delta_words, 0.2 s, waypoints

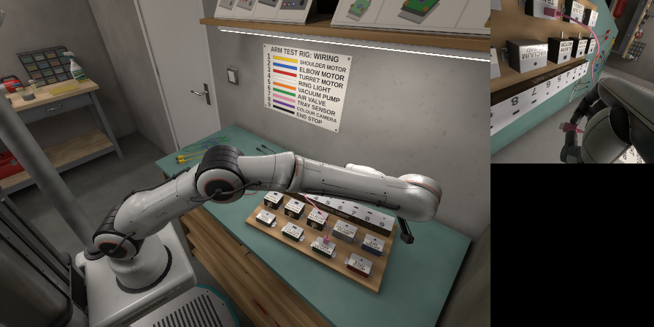R 359 567 604, 53 44 73, -85 30 44, 1, tips 25 51 154, 26 82 156, 9 64 89, -14 60 79, -31 60 73. Base. Camera 731, -4 60 80, 100 7 0

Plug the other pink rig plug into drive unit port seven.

R down 19 away 3 tipaway 5 cw 4 tipleft 11 close 1t503520490i504481489m500500500r500500500l501500500 B500500500
